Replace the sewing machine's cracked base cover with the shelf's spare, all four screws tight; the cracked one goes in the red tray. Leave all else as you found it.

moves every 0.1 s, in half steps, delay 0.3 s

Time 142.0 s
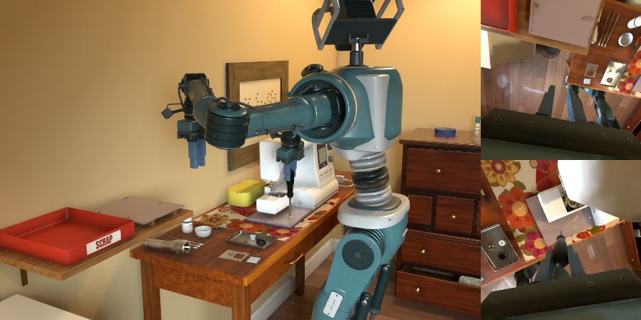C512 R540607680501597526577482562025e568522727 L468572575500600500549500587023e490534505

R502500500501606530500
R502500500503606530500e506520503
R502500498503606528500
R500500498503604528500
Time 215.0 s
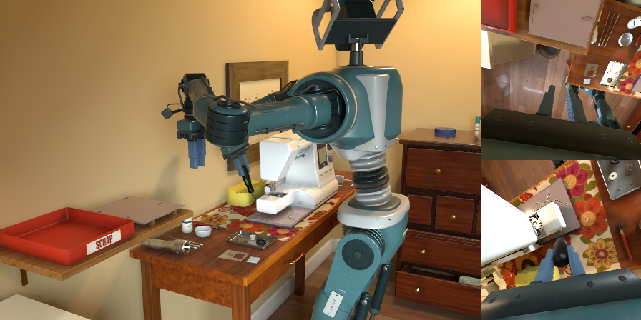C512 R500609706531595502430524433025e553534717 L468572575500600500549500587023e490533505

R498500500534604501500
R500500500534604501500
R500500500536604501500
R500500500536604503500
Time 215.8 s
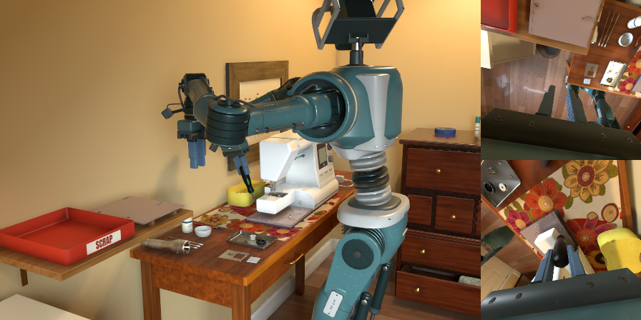C512 R499609706531595502448515584025e551531716 L468572575500600500549500587023e491533505

R502504500500500500500
hold
hold
R500504500486456499500e500498500
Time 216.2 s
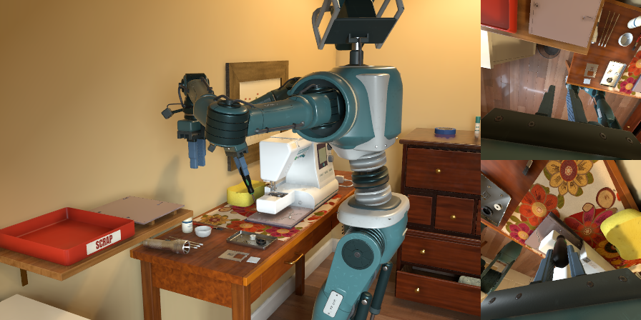C512 R499610706532595502457513589025e551532716 L468572575500600500549500587023e491533505

R500504500470412499500
R500504500464396499500
R500504500464396499500
R500504500464394499500
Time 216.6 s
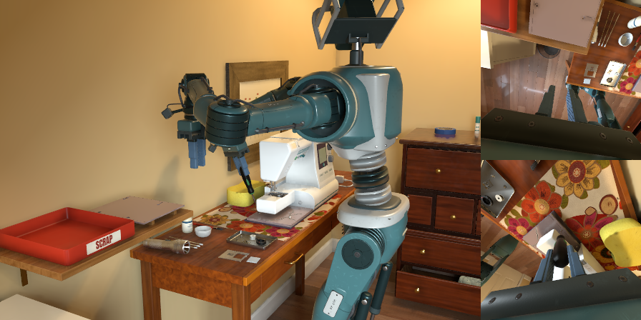C512 R499610705532595502432522570025e551532716 L468572575500600500549500587023e491533505

R502504500464394499500
R502504502464396499500
R502504502464396499500
R500504502464394499500
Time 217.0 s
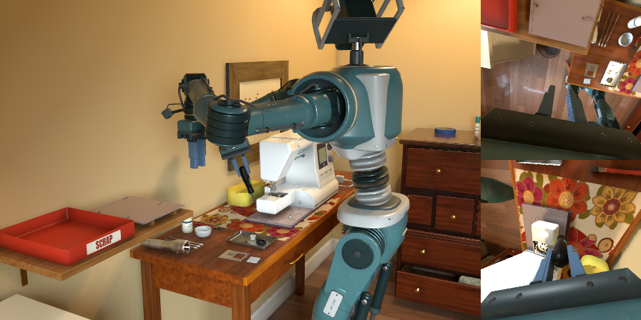C512 R500610705532595502405532494025e552533716 L468572575500600500549500587023e491533505

R500504502464394499500
R500504502464396499500
R502504502464396499500
R500504502464396499500
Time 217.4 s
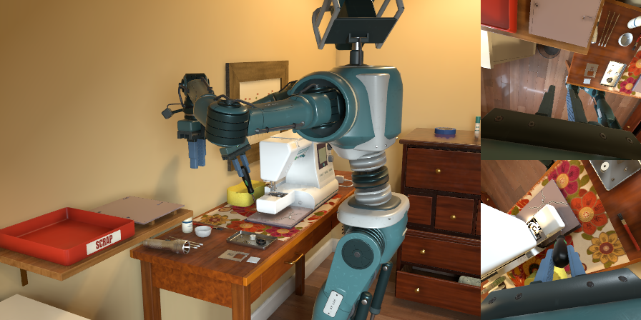C512 R500609705532595502441522423025e552535716 L468572575500600500549500587023e491533505

R500504502464394499500
R500504502464394499500
R500504502464396499500
R500504502464396499500
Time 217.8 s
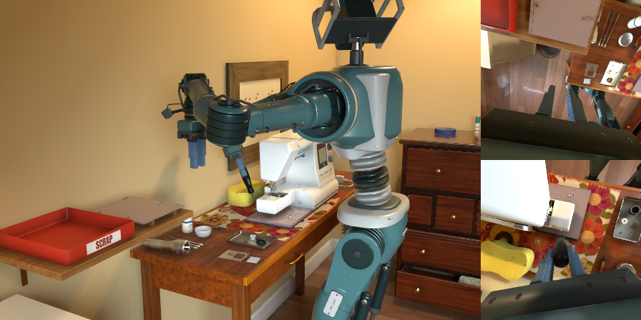C512 R500609706532595502514497401025e553536717 L468572575500600500549500587023e491533505

R498504502464396499500
R498504502464396499500e498500500
R498504502464396499500
R498504500464396499500
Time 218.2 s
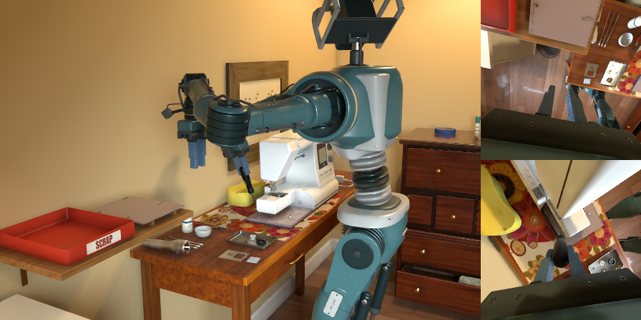C512 R500609706532595502573476436025e553537717 L468572575500600500549500587023e491533505

R500504500464396501500
R500504500464396501500
R498504500464396499500
R498504500464396499500
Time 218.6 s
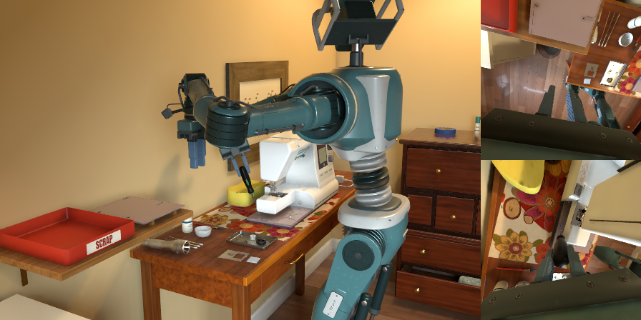C512 R499609706532595502592468523025e553538717 L468572575500600500549500587023e490534505

R498504500464396499500
R500504500464396499500
R500504500468402501500
R500500500480440500500
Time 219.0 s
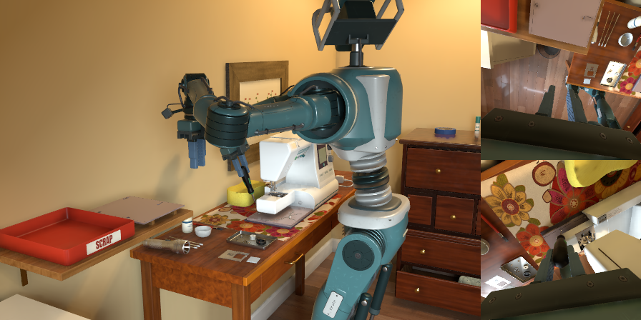C512 R499610706532595501546483587025e553539717 L468572575500600500549500587023e490534505

R498496500496486500500
R498496500514540503500
R500496502528582503500e500488502
R500498502534600503500
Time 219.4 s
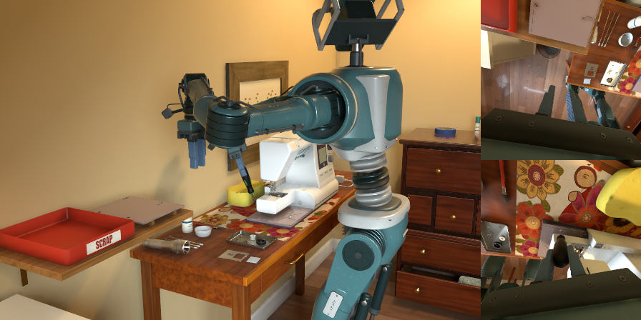C512 R499610706532595501502498600025e553540717 L468572575500600500549500587023e490534505

R500498500536604503500
R500500500534604501500
R500500500534604501500
R502500500534604501500
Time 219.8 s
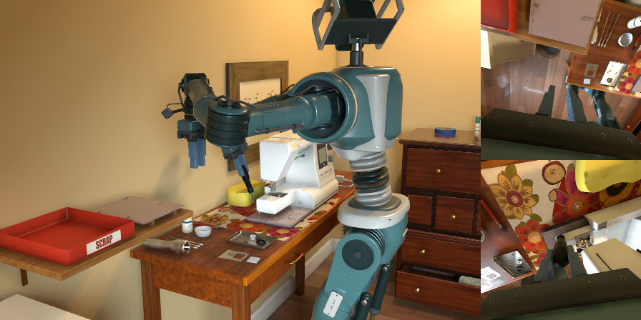C512 R499609706531595502558479579025e553538717 L468572575500600500549500587023e490533505

R502498500536604503500
R502498502536604503500
R502500500534604503500
R502500500534604503500e498488500
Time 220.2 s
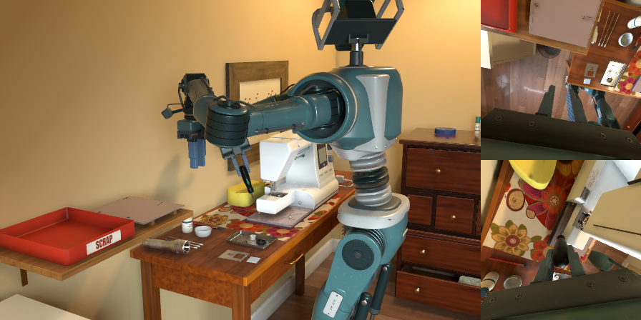C512 R499609706532595502594468508025e553538717 L468572575500600500549500587023e490533505

R500500500534604501500
R500498498536604501500
R500500498536604501500
R500498498536604503500
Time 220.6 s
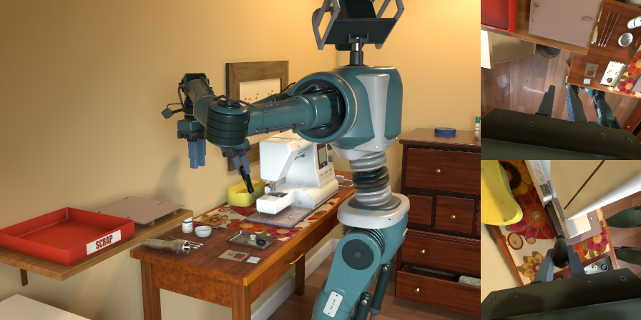C512 R500609706531595502570478432025e553536717 L468572575500600500549500587023e491533505

R502498500536604503500
R502500500534604503500
R500500498534604503500
R498500498536604501500
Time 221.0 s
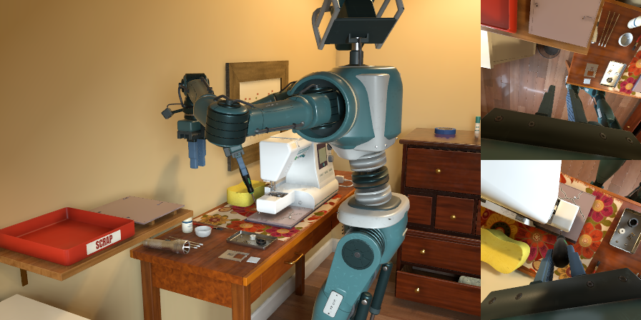C512 R500609706532595502490505401025e553535717 L468572575500600500549500587023e491533505

R498500498536604501500
R500500500536604503500e496490498
R500500500534604503500
R500498500534604503500
